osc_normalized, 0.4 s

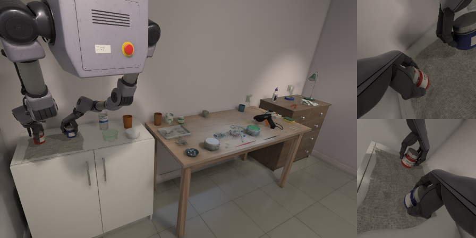R 524 -7 132, -1 0 -100, 73 68 0, 47, tips 15 16 125, 23 76 125, 5 79 125, -13 70 122, -33 71 109. L 571 150 125, -1 0 -100, -91 41 1, 46, tips 15 -16 124, 23 -77 126, 5 -79 125, -13 -70 122, -33 -71 109. Base. Camera -703 337 730, 63 -68 -38, -71 -70 7

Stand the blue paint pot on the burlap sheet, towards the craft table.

[0.034, 0.044, -0.223, -0.005, -0.003, -0.012, 0.33, 0.000, 0.000, 0.000, 0.000, 0.000, 0.000, 0.000, 0.000, 0.000, 0.000, 0.000, 0.000, 0.000, 0.000, 0.000, 0.025, -0.003, -0.195, 0.001, -0.003, 0.063, 0.34, 0.000, 0.000, 0.000, 0.000, 0.000, 0.000, 0.000, 0.000, 0.000, 0.000, 0.000, 0.000, 0.000, 0.000, 0.000, 0.000, 0.000, 0.000]
